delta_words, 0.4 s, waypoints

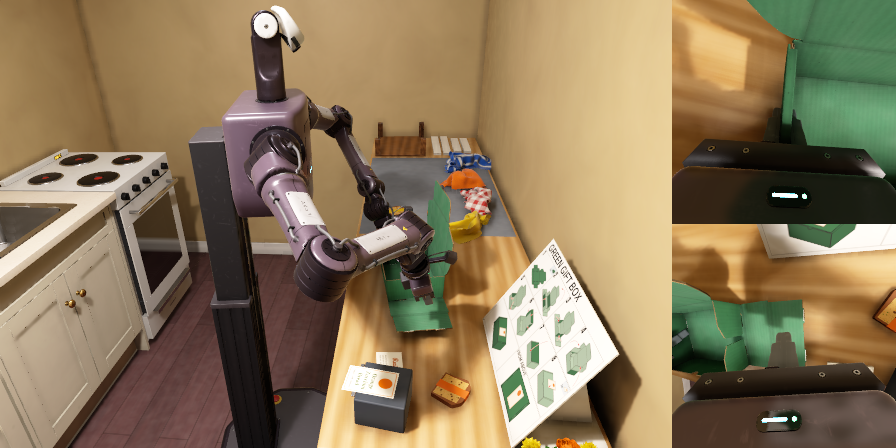R 205 745 1026, 30 92 27, 2 27 -96, 0. L 206 845 1405, 50 86 -7, 2 -9 -100, 9. Base. Camera 870, -2 45 89, 100 4 0

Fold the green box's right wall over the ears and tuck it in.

R right 2 down 52 near 34 tipaway 9 ccw 2 tipleft 7 L away 3 tipnear 6 close 9 B500500500
